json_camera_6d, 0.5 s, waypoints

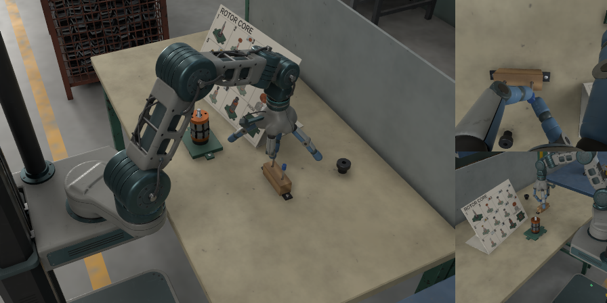R 128 -1 1375, 0 74 67, 31 -64 71, 5, tips 0 -10 157, 122 0 139, 0 14 157, -122 0 140. Base. Camera 1024, 0 -74 -67
{"arm": {"position": [0.128, -0.001, 1.375], "rotation": [-0.951, -0.206, 0.232, 0.310, -0.637, 0.705], "gripper": 0.005, "thumb": [0.000, -0.010, 0.157], "index": [0.122, 0.000, 0.139], "middle": [0.000, 0.014, 0.157], "ring": [-0.122, 0.000, 0.140]}, "base": [0.000, 0.000, 0.000]}

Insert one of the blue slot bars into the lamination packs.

{"arm": {"position": [0.127, -0.033, 1.346], "rotation": [-0.951, -0.206, 0.232, 0.310, -0.637, 0.705], "gripper": 0.000, "thumb": [0.000, 0.017, 0.136], "index": [0.109, 0.000, 0.150], "middle": [0.000, -0.027, 0.121], "ring": [-0.108, 0.000, 0.150]}, "base": [0.000, 0.000, 0.001]}
